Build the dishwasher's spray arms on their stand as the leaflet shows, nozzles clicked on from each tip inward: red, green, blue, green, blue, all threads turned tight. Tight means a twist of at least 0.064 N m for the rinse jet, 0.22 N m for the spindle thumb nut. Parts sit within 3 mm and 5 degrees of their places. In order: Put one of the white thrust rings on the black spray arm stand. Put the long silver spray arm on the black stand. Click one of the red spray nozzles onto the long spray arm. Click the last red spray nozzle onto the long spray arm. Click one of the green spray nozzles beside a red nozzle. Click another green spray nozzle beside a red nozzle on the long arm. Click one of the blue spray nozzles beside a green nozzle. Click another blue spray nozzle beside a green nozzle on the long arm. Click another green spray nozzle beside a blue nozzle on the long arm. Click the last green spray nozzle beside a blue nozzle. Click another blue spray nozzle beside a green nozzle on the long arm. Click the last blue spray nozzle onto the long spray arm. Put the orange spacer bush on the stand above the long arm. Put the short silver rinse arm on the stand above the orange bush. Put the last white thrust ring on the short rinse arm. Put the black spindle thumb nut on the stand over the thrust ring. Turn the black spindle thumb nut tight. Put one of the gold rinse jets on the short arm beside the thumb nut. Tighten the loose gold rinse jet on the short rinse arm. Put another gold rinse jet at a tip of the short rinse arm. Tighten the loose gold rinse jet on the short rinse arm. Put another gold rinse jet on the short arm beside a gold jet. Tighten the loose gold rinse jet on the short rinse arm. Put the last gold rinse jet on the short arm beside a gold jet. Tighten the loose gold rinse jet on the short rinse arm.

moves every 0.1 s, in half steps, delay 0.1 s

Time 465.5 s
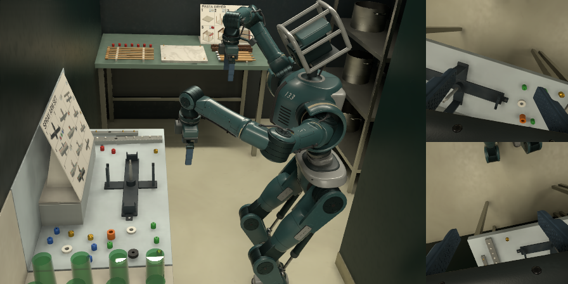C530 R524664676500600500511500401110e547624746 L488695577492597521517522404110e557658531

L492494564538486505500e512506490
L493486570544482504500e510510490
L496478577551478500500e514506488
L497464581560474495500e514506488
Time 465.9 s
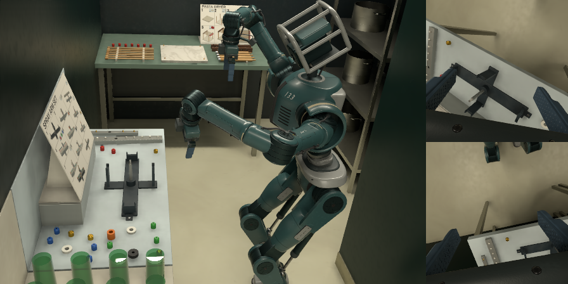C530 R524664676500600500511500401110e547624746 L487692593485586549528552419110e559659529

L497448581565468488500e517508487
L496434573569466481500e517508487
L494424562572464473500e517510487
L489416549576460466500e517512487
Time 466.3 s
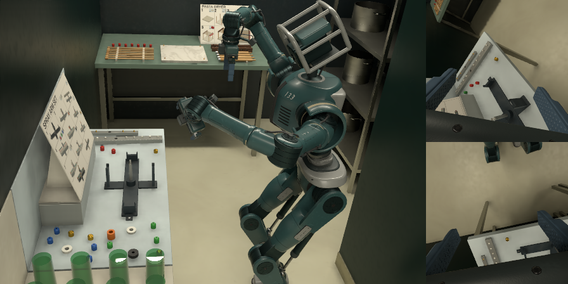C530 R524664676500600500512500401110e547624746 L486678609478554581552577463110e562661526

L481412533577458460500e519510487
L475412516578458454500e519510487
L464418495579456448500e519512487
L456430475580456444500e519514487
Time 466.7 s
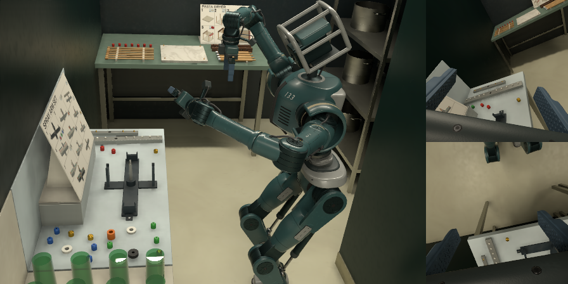C530 R524663676500600499512500401110e547623746 L481660612460512591578557527110e566663524

L451446458579456438500e521512488
L448466443578456431500e518512489
L446490431577456429500e518512489
L449516425575456425500
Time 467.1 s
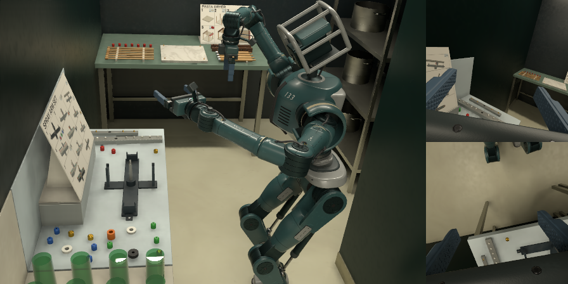C530 R524663676500600499512500401110e547624746 L469652601432490572573487567110e570665521

L458544423572456422500
L472566423570458420500e522508490
L486586426569456417500
L503602429567454415500
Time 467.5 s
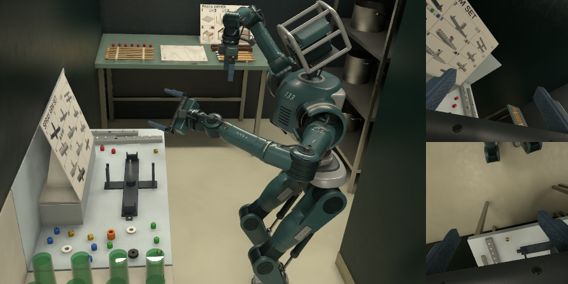C530 R524664676500600499511499401110e547624746 L463665584410507544521420556110e575667519

L523602435565452417500
L540594438560450420500
L553582445555448427500
L564572451550448432500
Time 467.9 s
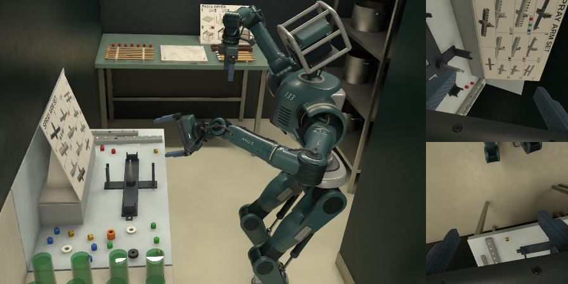C530 R524664676500600499511500401110e547624746 L471686570414546523455411508110e580668517

L573564459545448435500
L580554466538450440500
L583548473533452443500e521490496
L585540480528456448500
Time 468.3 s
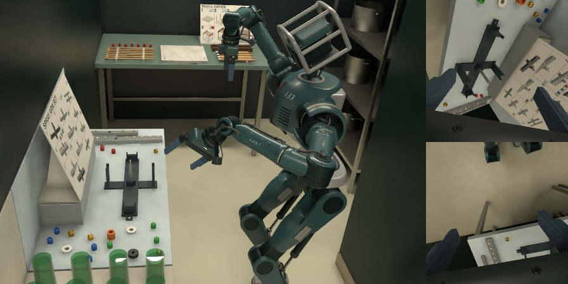C530 R524664676500600499511500401110e547624746 L488699563436575513427444460110e585667516

L585532484522458451500
L581526489517462454500
L577520492514466460500
L571514491511470463500
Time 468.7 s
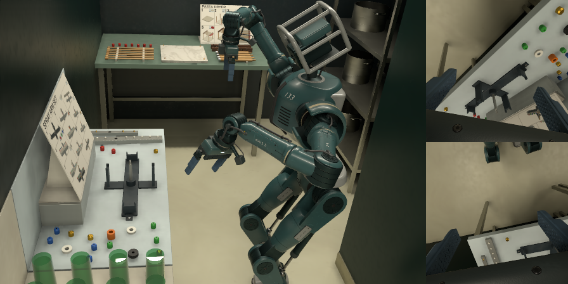C530 R524664676500600499511499401110e547624746 L506705560461591510429477433110e590668515

L562510494508476467500
L554506496505480472500
L545502496502482478500
L537500497501486482500
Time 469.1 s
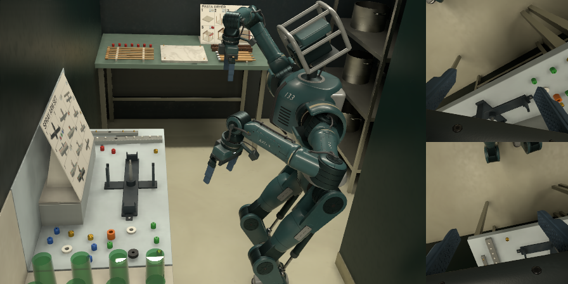C530 R524664676500600499511500401110e547624746 L518707559479597510439495421110e592668514

L527500499501492486500
L515500499500494492500
L506500499
hold
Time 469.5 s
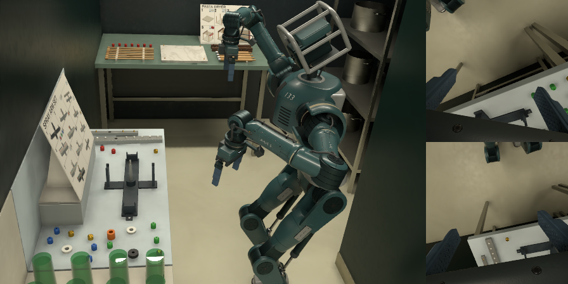C530 R524664676500600500511500401110e547624746 L522707559486598510443500418110e592668514

hold
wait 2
R501502496496502499500
R504502489493504497500
R508504481487506493500
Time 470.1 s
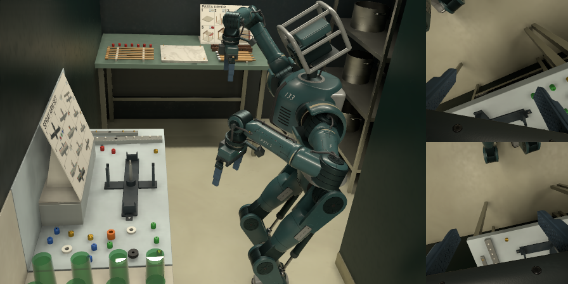C530 R524664675501600497510497401110e547624746 L522707559486598509443500418110e592668514

R511504474481508490500e498506510
R515504466476510487500e500508512
R516500460470514484500e499512514
R517496454465518481500e499516516
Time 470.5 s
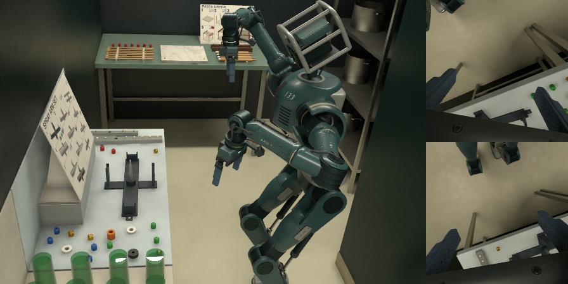C530 R527664668509597479501479402110e547626748 L522707559486598509443499418110e592668514

R516490448462522476500e499518518
R517482444459526472500e497522518
R515470442455530467500e498524522
R509460441452534462500e499526524
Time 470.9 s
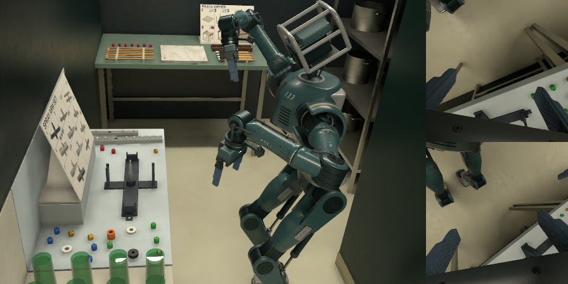C530 R531660656521583448476453415110e546631752 L522707559486598510443500418110e592668514

R501450443451540456500e499528524
R489438449450542452500e501530525
R478428457447546445500e503534527
R461422468447548439500e505534527
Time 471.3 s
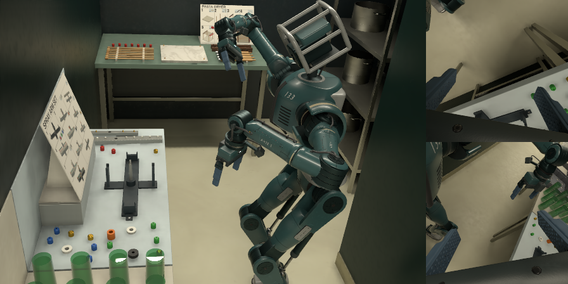C530 R529647645523548415434443450110e546637758 L522707559486598510443500418110e592668514

R444420483447550435500
R425424500448552431500
R407432517449554425500
R393446537450556421500
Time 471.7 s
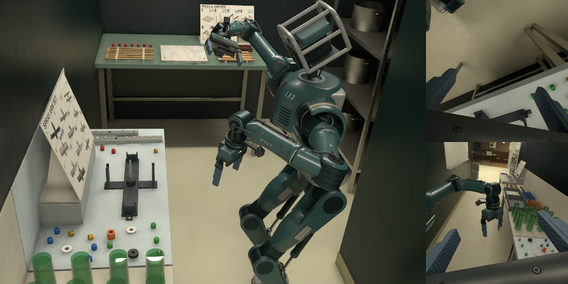C530 R513631644499504400402479500110e548645763 L522707559486598510443500418110e592668514

R384466555450556419500
R376490572451556417500
R375516588451558415500
R381544599453558416500e518534522
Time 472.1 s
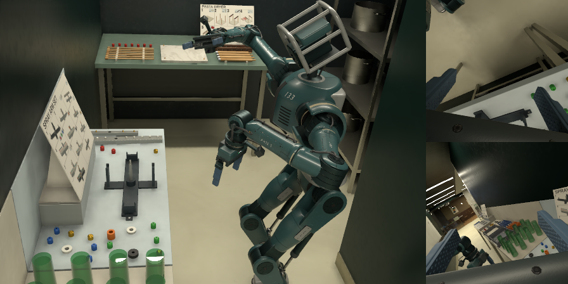C530 R487628660453483413419546535110e552652769 L522707559486598510443500418110e592668514

R394570608455556416500e518536522
R411594613457556414500e519532518
R432610613457556414500e519528516
R453622605458554413500e514524511
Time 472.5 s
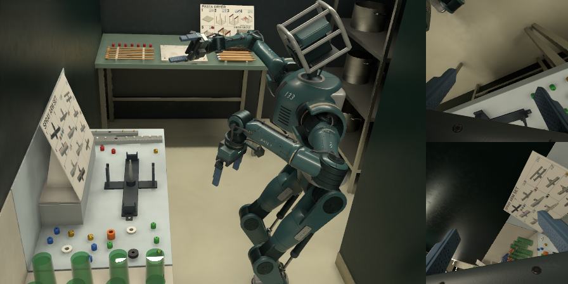C530 R467647684417502445482593532110e556659773 L522707559486598510443500418110e592668514

R476626593458554413500e509518508 L500500500
R499628579459552415500e505516505
R522622565461550417500e502514502
R540616555466550420500
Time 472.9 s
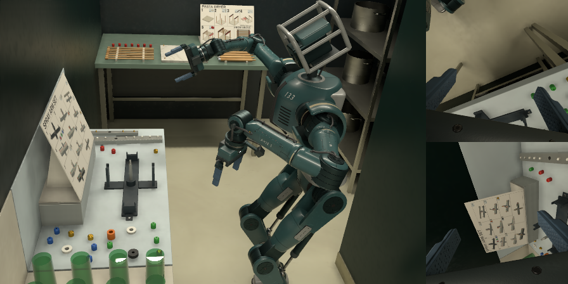C530 R466675701416545471549587494110e558664775 L522707559486598510443500418110e592668514

R557604543472546423500
R567592533477542428500
R572576526482540433500
R575562521487536440500e496508499
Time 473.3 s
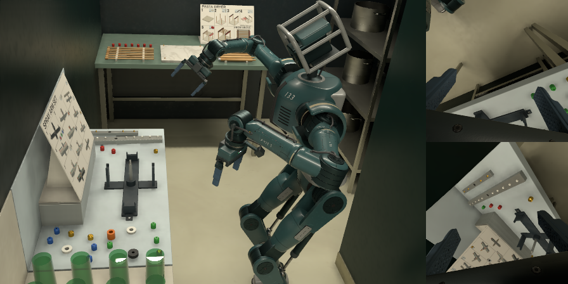C530 R480696709443580482578546458110e558665775 L522707559486598509443500418110e592668514

R574548516492530446500e498510502
R570538515495524452500e498508500
R563526512498520459500
R553518508499516465500
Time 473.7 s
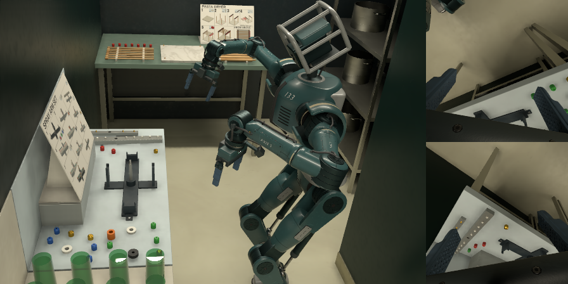C530 R496705713473595486579514441110e558667776 L522707559486598510443500418110e592668514

R542512506499514473500
R531508506500510480500
R522506504501506486500
R512502502
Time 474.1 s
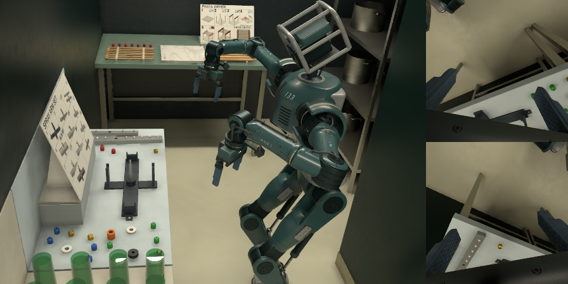C530 R503707714488598487576500434110e558667776 L522707559486598509443500418110e592668514

R504500501500500498500
hold
R498500500
hold
B502500500
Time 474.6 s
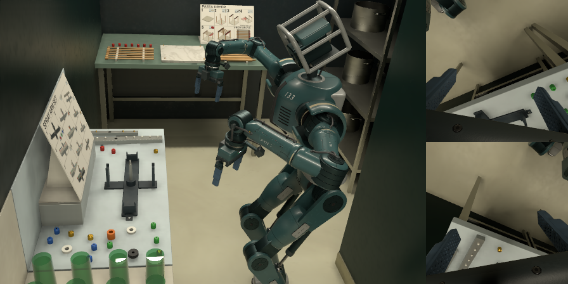C530 R503707714489598487576500434110e558667776 L522707559486598509443500418110e592668514

B508502500
B519505500
B530508500
B540510501
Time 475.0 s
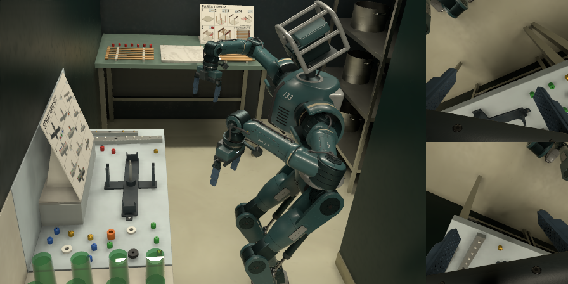C530 R499707712488598487576500434110e551667773 L518707557485598509443499418110e585668512

B548512501
B555513501
B560514500
B563515500
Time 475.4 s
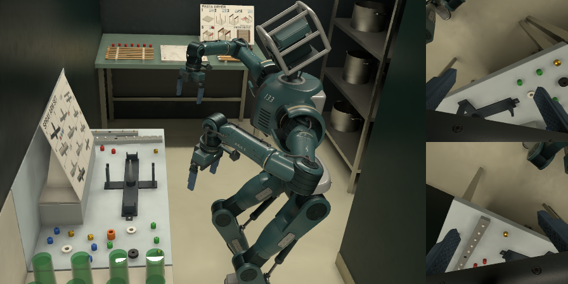C530 R477707704489598487576500435110e528667764 L497707549485598509443499418110e563668503

B564516501
B563516501
B560515501
B554513500
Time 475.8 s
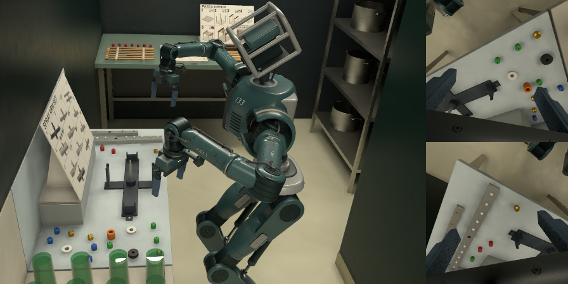C530 R450707693489598487576500435110e502667754 L470707538486598509443500418110e537668493

B547511500
B539509500
B530507501
B519505500
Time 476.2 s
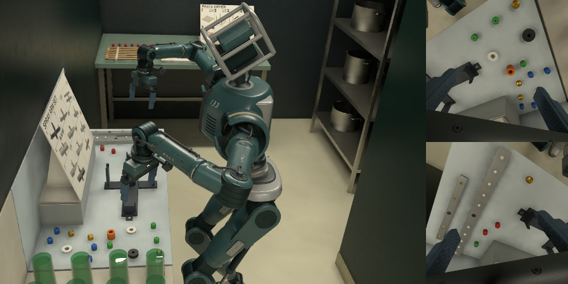C530 R431707686489599487576500435110e484667748 L451707531486599510443500418110e520668486

B508502500
hold
hold
hold
